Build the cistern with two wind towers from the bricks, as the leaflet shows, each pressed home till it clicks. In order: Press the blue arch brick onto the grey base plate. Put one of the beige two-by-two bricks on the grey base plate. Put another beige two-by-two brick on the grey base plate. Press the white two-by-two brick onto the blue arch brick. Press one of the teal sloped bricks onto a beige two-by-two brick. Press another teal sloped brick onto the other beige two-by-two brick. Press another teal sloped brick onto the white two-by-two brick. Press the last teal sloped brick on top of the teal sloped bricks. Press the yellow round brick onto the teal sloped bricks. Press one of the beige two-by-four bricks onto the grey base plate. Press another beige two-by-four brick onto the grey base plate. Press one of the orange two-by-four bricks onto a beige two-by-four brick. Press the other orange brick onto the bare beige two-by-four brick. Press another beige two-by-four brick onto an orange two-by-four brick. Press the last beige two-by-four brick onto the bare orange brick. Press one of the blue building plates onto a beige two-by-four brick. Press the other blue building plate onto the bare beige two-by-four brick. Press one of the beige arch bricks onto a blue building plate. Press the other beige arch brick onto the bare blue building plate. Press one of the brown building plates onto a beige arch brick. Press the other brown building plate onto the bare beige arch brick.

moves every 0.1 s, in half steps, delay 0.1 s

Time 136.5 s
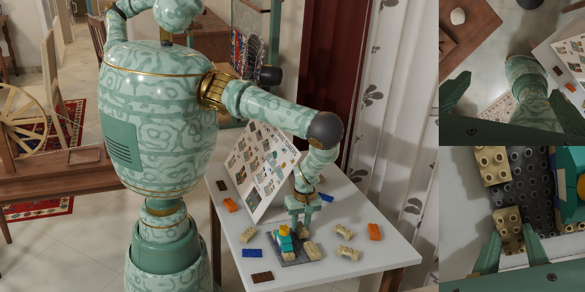C529 R566728515500600499402500479031e560615469 L460616649499600501576501435110e392582669

R500516496
R500522498
R500526496
R500524496
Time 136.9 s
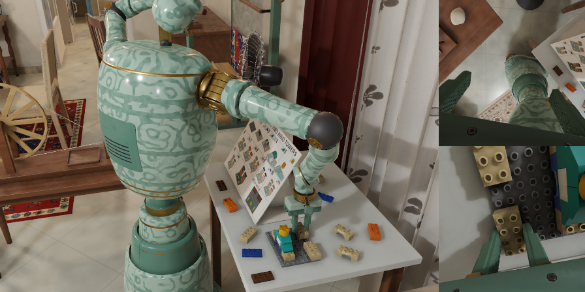C529 R566729515500600499402500479031e561616469 L459616649499600501576501435110e392582669

hold
R500522498500500500500
hold
R500520498
R500510498
R500502498500500500512
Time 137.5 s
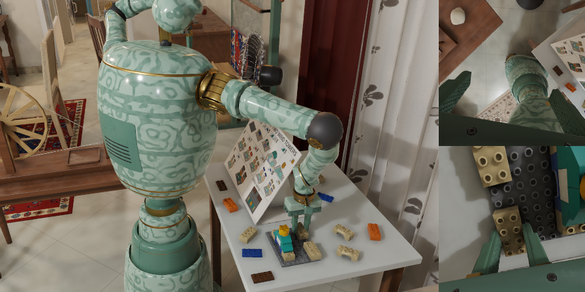C529 R566730515500600499402500479031e561616469 L459616649499600501576501435110e392582669

R500500498
hold
hold
R498500498
